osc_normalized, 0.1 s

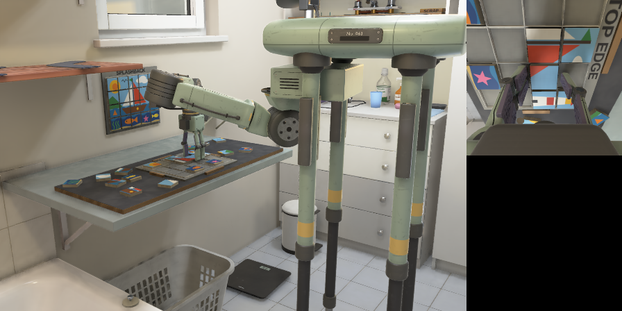R 649 -150 46, 1 -1 -100, 98 -17 1, 59. Base. Camera -276 1239 490, 46 -85 -26, -88 -47 -2

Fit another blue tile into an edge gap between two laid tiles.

[0.000, 0.000, 0.031, 0.000, 0.000, 0.000, 0.02, 0.000, 0.000, 0.000]
